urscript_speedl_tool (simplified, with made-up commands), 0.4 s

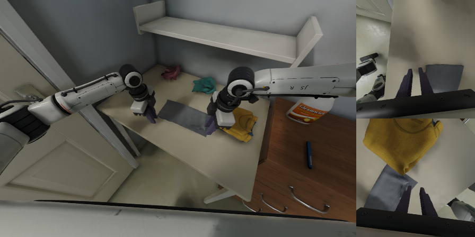R 133 438 291, -11 99 10, -1 10 -99, 26. L -124 475 375, 12 99 8, 20 -11 97, 20. Base. Head 3 52. Camera 1311, 0 78 62, 100 0 0

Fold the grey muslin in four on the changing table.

right: speedl(in_tool([-0.058, -0.063, 0.036, 0.01, 0.09, 0.51]), a=5)
right: rq_move(183)
left: speedl(in_tool([0.000, 0.000, 0.000, 0.00, 0.00, 0.00]), a=5)
left: rq_move(216)
set_base([0.000, 0.000, 0.000])
set_head([0.00, 0.00])
